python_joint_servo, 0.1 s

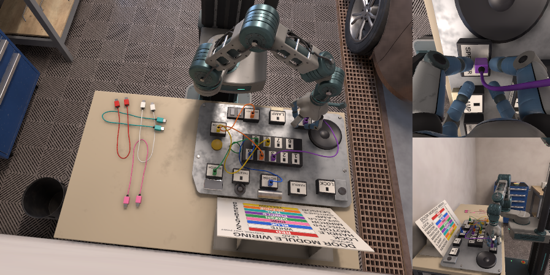R joints 16 -94 25 100 3 56 121, 308 337 70, 2 -3 -100, 71 -70 4, 40, tips 0 -30 157, 30 0 157, 0 29 158, -29 0 157. Torso joints 594. Base. Camera 830 6 1074, -38 -3 -93, -11 99 1
arm.servo_j([0.277, -1.649, 0.439, 1.747, 0.050, 0.981, 2.111])
arm.gripper.move(0.040)
arm.move_thumb(0.000, -0.030, 0.157)
arm.move_index(0.030, 0.000, 0.157)
arm.move_middle(0.000, 0.029, 0.158)
arm.move_ring(-0.029, 0.000, 0.157)
torso.move(0.594)
base.move(0.000, 0.000, 0.000)

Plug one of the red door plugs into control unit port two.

arm.servo_j([0.290, -1.659, 0.403, 1.756, 0.044, 0.983, 2.112])
arm.gripper.move(0.042)
arm.move_thumb(0.000, -0.031, 0.157)
arm.move_index(0.031, 0.000, 0.157)
arm.move_middle(0.000, 0.031, 0.158)
arm.move_ring(-0.031, 0.000, 0.157)
